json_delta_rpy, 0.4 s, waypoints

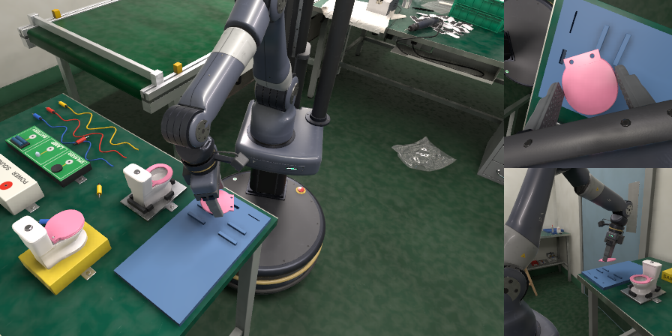R 497 -74 902, -14 22 -96, 97 21 -9, 67. Base. Camera 1012 57 1513, -71 -8 -69, -17 98 6

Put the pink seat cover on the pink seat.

{"arm": {"position": {"x": -22.5, "y": -42.1, "z": 14.8}, "rotation": {"roll": -7.1, "pitch": -3.4, "yaw": -30.9}, "grip": 0.52}, "base": {"forward": 0.0, "left": -0.2, "turn_left": 0.0}}
